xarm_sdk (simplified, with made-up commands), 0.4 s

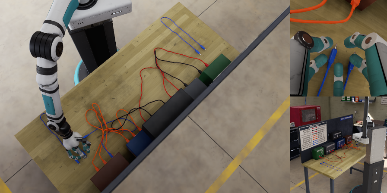R 704 -282 51, 65 17 -74, 1 -98 -21, 40, tips 0 -28 146, 27 -9 147, 17 23 147, -17 23 146, -27 -9 147. Base. Camera 894 -44 1351, -27 15 -95, 37 93 4
arm.set_servo_cartesian([703.6, -282.2, 51.0, -164.4, -39.5, -9.3])
arm.set_gripper_position(218)
arm.move_thumb(0.0, -28.4, 146.4)
arm.move_index(26.7, -8.6, 146.7)
arm.move_middle(16.6, 22.8, 146.5)
arm.move_ring(-16.8, 22.6, 146.1)
arm.move_little(-27.2, -9.1, 146.8)
base.move(0.0, 0.0, 0.0)

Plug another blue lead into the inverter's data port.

arm.set_servo_cartesian([708.1, -286.9, 28.5, -164.9, -39.3, -7.8])
arm.set_gripper_position(220)
arm.move_thumb(0.0, -28.1, 146.7)
arm.move_index(26.7, -9.0, 147.0)
arm.move_middle(16.2, 22.2, 146.5)
arm.move_ring(-17.1, 22.8, 146.2)
arm.move_little(-27.5, -9.2, 146.9)
